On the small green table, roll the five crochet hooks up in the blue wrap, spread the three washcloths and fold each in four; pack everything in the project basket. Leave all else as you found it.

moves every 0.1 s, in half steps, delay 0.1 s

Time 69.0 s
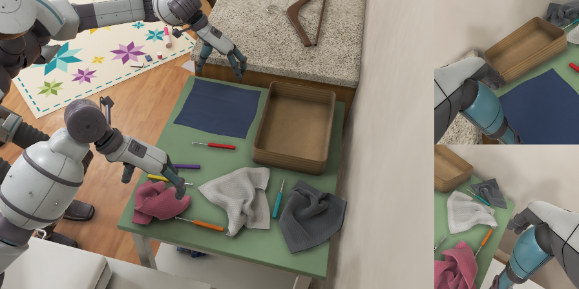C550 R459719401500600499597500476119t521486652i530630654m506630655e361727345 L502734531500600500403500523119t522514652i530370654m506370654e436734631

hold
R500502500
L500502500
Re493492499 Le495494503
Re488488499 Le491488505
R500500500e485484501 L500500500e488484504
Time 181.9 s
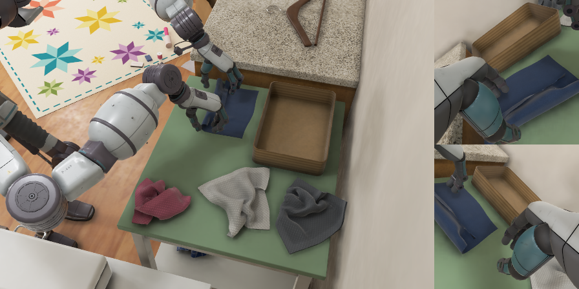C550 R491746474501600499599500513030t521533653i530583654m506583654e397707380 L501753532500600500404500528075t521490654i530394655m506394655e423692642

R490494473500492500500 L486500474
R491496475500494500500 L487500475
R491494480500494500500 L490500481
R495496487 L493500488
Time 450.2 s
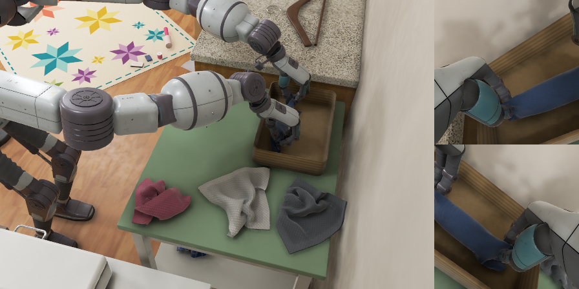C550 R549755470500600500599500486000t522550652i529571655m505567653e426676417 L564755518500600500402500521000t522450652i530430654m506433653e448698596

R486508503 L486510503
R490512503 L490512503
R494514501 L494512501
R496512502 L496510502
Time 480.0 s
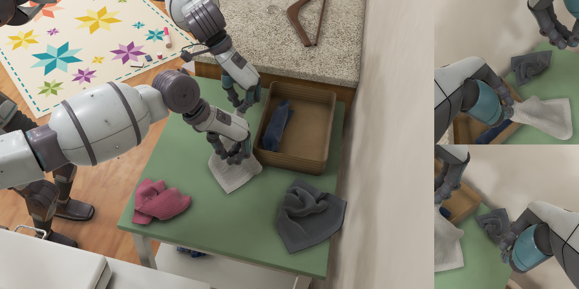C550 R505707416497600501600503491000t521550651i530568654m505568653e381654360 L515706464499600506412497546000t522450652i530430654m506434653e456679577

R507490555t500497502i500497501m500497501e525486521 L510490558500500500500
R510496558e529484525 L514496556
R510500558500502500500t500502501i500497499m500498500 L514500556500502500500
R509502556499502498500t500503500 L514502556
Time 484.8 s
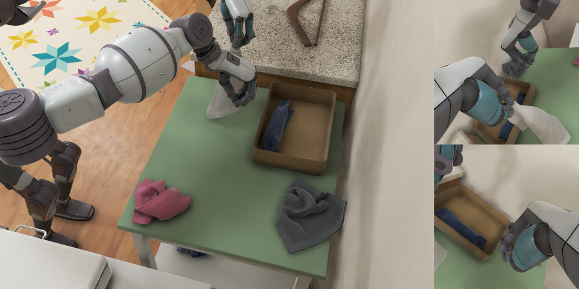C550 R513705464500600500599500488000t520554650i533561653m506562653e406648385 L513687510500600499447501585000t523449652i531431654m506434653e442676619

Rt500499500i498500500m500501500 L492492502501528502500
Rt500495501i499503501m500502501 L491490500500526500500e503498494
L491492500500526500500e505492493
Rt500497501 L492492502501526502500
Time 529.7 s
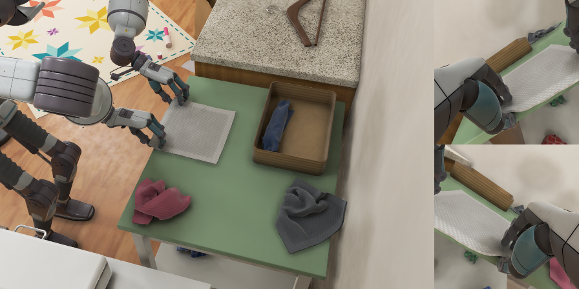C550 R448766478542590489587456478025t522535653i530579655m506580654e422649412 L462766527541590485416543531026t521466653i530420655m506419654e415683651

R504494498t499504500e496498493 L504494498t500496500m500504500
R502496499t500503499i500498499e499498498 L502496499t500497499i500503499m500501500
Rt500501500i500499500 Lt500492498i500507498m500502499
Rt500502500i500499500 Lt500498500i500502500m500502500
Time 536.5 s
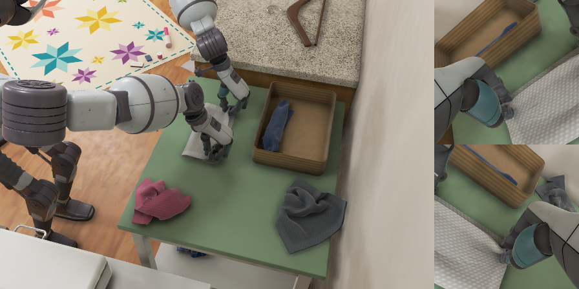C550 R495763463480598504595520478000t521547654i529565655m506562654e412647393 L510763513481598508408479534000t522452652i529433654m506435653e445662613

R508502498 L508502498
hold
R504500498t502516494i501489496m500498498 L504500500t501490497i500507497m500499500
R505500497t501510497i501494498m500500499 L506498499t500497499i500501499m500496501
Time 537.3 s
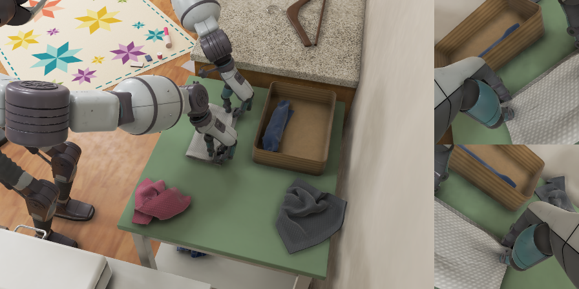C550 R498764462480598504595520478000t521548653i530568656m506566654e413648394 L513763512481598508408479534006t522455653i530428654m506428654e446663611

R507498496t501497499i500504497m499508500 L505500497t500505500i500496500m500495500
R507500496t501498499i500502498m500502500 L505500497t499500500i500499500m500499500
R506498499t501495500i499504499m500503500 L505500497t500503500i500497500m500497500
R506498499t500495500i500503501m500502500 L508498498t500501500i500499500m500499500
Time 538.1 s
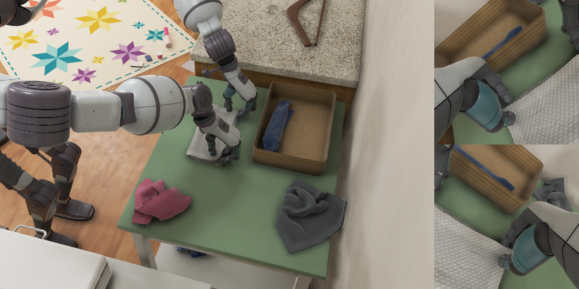C550 R501763461480598504595520478016t522540653i530577655m506576655e413648394 L516762511481598507408479534020t521462653i530422655m505421655e447662609

R504472498t500496500i500504500m500504500e496480500 L502474499t500504500i500496500m500496500
R502472499t500493500i500506500m500506500 L502472499t500506500i500494500m500494500
R500480500t500490500i500509500m500509500 L500480500t500508500i500492500m500492500
Ri500507500m500507500
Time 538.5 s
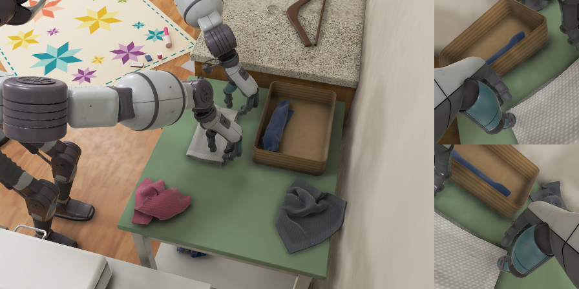C550 R502758461480598504595520478022t521537653i530579655m506580655e412645394 L516757511481598508408479534026t521465653i530419655m505419655e446660610

hold
Ri500502500m500502500
Rt500502500i500498500m500498500
R501496497t500506499i500497499m500499499 L499498498500504500500t501504500i500496500m500497500
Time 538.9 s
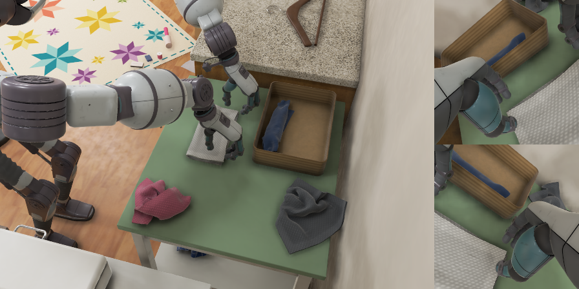C550 R502757461480598504595520478039t521528653i530588655m506588655e412645394 L516756511481598508408479534039t521472653i530412655m505412655e446660610

R501494493t500502500i500498500m500499500 L496498497499508498500m500496500
R500488484501500497500t500502500i500498500m500499500 L493496495498514496500
R499484478500500496500t500505499i500496499m500498500 L491494491496520497500t500502500
R501478472499500494500t500499500i500499500m500500501 L487490489496526497500
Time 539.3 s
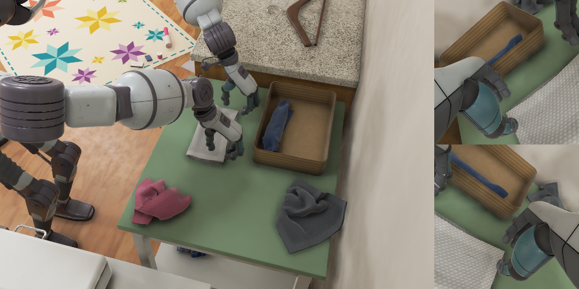C550 R502755459481598504596520478034t521531653i530585655m506586654e411644393 L516756510482598508410481540047t522475653i530408655m505408655e446660611

R502478470499500494500i500501500m500499500 L487490489495530496500e495500512
R503476467499502494500e481484481 L485492490495532496500e493498513
R501476468499502494500 L484492488495532496500e496502509
R503472467499500494500 L486488487495532496500
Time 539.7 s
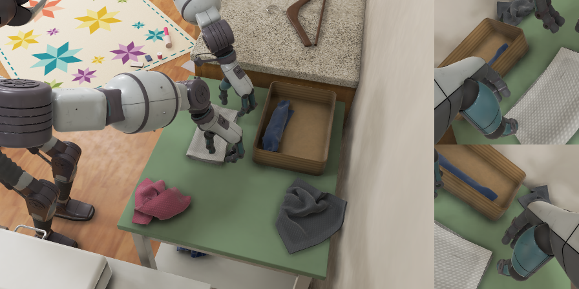C550 R502751453485599504596515477033t521531653i530584654m506585654e407642388 L513754508487599509420484558048t521476653i530408655m505408655e445660613

R502478465497500495500e476506468 L484492488496532497500
R502480465497500495500e475522461 L486494487496532497500
R504482464499500494500e478520467 L486494487495532496500
R507486462e481504476 L485494485494532497500
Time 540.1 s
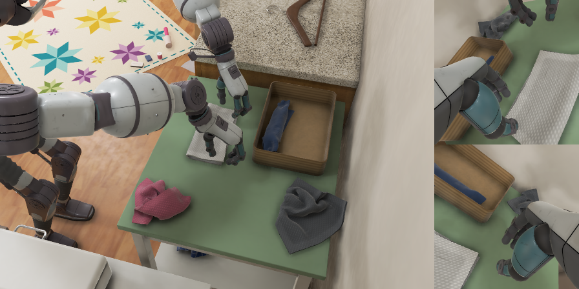C550 R503745446490599502597510477034t521531653i530585654m506585654e402642382 L510752505492599509436488576048t521476653i530408655m505408655e444661615

R508492464499498498500 L482498487496532500500
R512494462498496496500 L485498485496532500500
R511500460 L485506485497532499500
R511498458501498497500 L484506483497532499500
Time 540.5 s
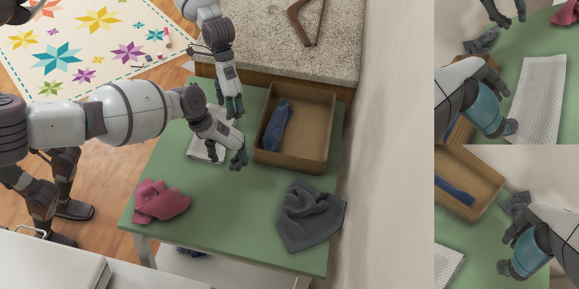C550 R504743439492600502597508478034t521531653i530585654m506585654e398642377 L507751502496600507453492588048t521476653i530408655m505408655e444664616

R511496458501496497500 L483504482496532502500e506518490
R511498460500496496500 L482506483496532502500e507520487
R510498463 L484506483497532499500e507522487
R511496460498498496500 L484504483497532499500e508524485
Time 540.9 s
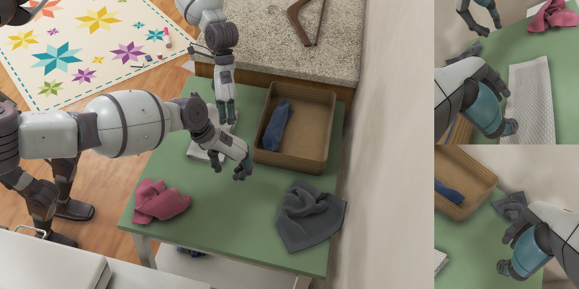C550 R507743430494600501598506480034t521531653i530585654m506585654e395644374 L504752499498600506476494597048t521476653i530408655m505408655e445669614

R511498460 L483508484496532502500e508526482
R513496461501496497500 L484504483496532502500e509522479
R511498460501496497500 L483508484498534501500
R510498459500498496500 L485508485497534499500
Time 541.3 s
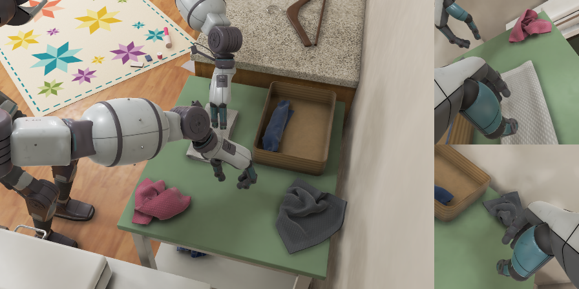C550 R509742422496600501598504482034t521531653i530585654m506585654e392645371 L500753495500600504500496600048t521476653i530408655m505408655e446673611

R511496460500498496500 L489510488497530499500
R509496466 L489524488498520501500
R509496470499498498500 L489538488499510503500e505520484
R507498478499498498500e497494499 L493538495
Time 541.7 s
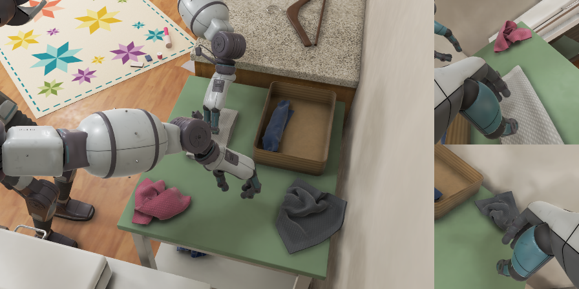C550 R512742412499600501599501484034t521531653i530585654m506585654e390646368 L497756492501600502524498597048t521476653i530408655m505408655e447679607

R504500486e497496499 L496526497
hold
L500504500
hold
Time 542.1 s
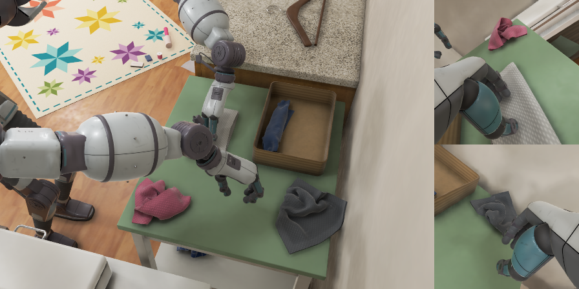C550 R513741409499600501599501485034t521531653i530585654m506585654e389646368 L496762491500600502525498597048t521476653i530408655m505408655e448682606

hold
hold
L500502500
L500506500
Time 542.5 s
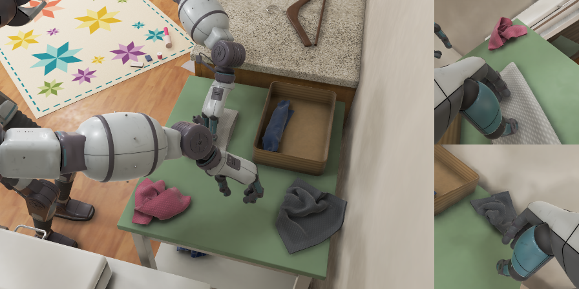C550 R513741409499600500599501485034t521531653i530585654m506585654e389646368 L496762491500600502525498597048t521476653i530408655m505408655e448682606

L500510500
L500510500
L500508500
L500510500
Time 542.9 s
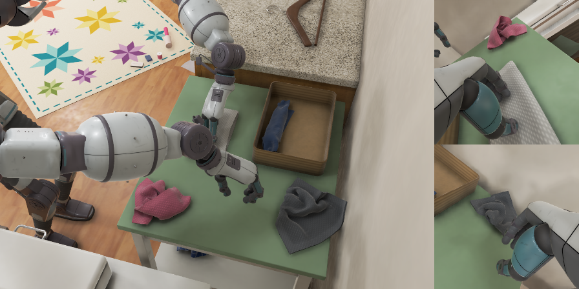C550 R513741409499600500599501485034t521531653i530585654m506585654e389646368 L496764491500600502525498597048t521476653i530408655m505408655e448683605

L501510502m501500500
Lt500499500
L501510502
Lt500498500i500502500m500502500
Lt500496500i500503500m500501500
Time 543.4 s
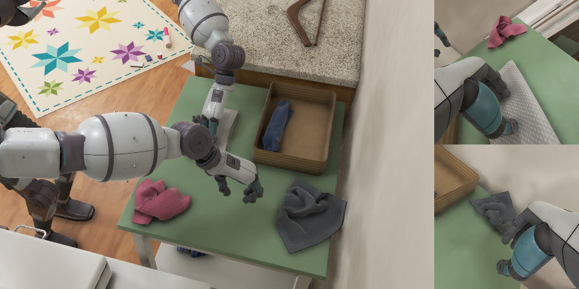C550 R513741409500600500599501485034t521531653i530585654m506585654e389646368 L496764491500600501525499597047t522476653i530408655m506408654e448683605

Lt501489499i500507499m500503500
Lt501483497i500512498m500505499
L499510503t501482496i500513497m500507499
Lm500506499
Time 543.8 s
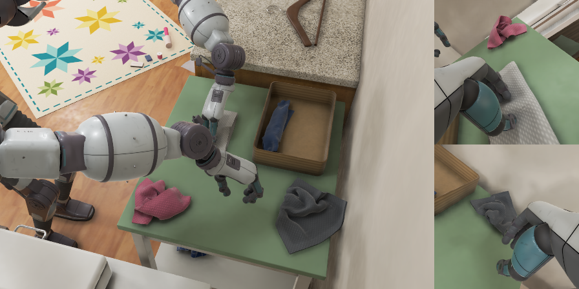C550 R513741409500600500599501485034t521531653i530585654m506585654e389646368 L496765491500600501525499597029t522464652i530417654m506412653e448683605

Lt500496499i500505499m500504500
L501508502t500501501i500501501
L501510502t499504502i500499501m500501501
Lt499505502i500499501
hold
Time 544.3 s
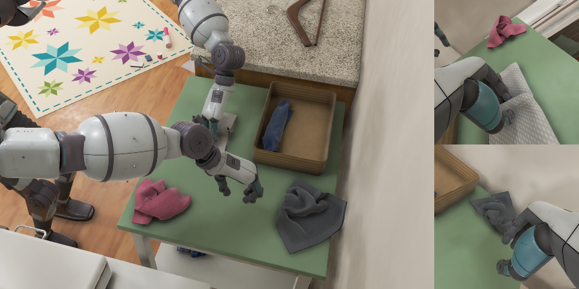C550 R512741409500600500599500485034t521531653i530585654m506585654e389646368 L496765491500600501525499597018t522458651i530422653m506417653e448684605

Lt500504501i500497501
Lt499506501i500496501m500499501
Lt499506502i500496502m500501502
L499510503502500499500t499504501m500499501
Lt500501501i500499501m500503501
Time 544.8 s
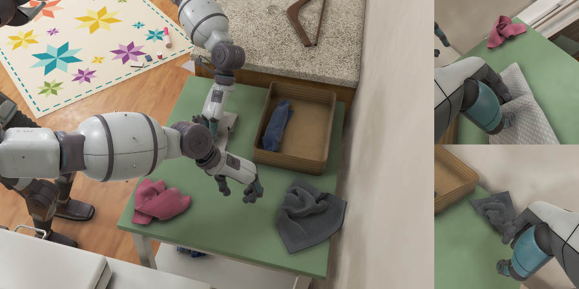C550 R512741409500600500599500485034t521531653i530585654m506585654e389646368 L496765491500600501525499597023t522463652i530421654m506417654e448684605

Lt501493499i500503499m500502499
L501512502t501485497i500508498m500505499
Lt502479494i500512496m500507498
Lt502482494i500512496
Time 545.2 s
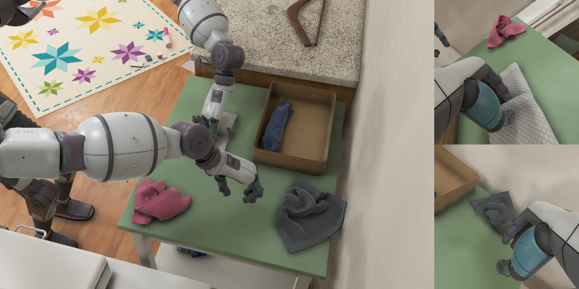C550 R512741409500600500599501485034t521531653i530585654m506585654e389646368 L496765491501600501525499597013t522456652i530425653m506421653e448683605

Lt502485495i500510497m500506499
L499508503t502485494i500510497
Lt502484494i499510497m500506498
L499510503t502483494i499511497m500506498
hold
L501510502
Lt502482493i500512496m500506498
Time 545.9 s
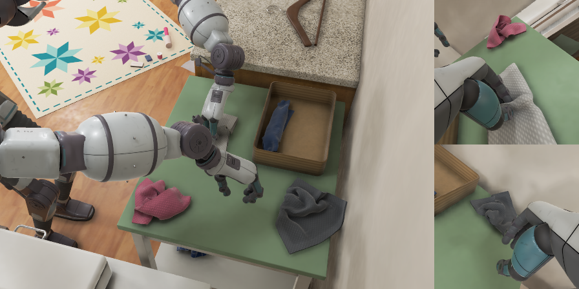C550 R512741409500600500599500485034t521531653i530585654m506585654e389646368 L496765491501600501525498597005t522452651i529428653m506425653e448684605

hold
Li500512496m500506498
hold
hold
Lt502481493m501506498
hold
hold
Li499513495
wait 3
L499508503
L499504503
L501496502
L501486502
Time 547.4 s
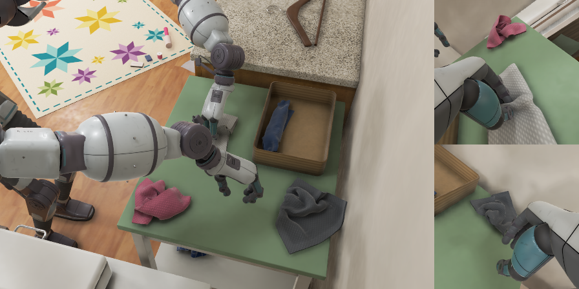C550 R513741409500600500599501485034t521531653i530585654m506585654e389646368 L496765491501600502525498597004t522452651i529429653m506426653e448683606

L501478502
L500472500
L499468498e502480499
L499468498501502502500e503478496
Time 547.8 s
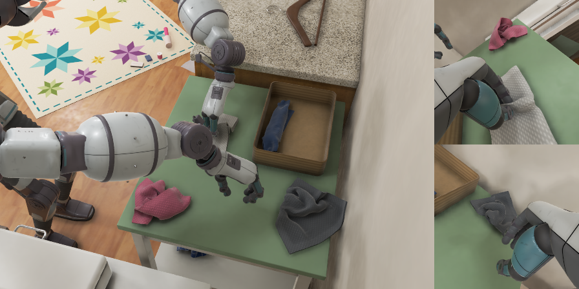C550 R513741409499600500599501485034t521531653i530585654m506585654e389646368 L496760491501600502525498597004t522452651i529429653m506426653e448682606

L500470500
L500474500t502481493
L500472500
L500476500m500506499
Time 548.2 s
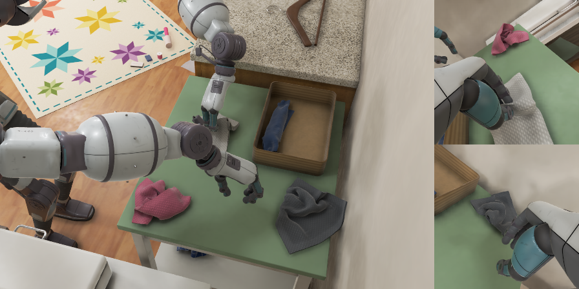C550 R513741409499600500599501485034t521531653i530585654m506585654e389646368 L496754491500600502526498597003t522452651i529429653m506426653e448678606

L501484502
L500490500m500506498
Lt502480492i500514495
hold
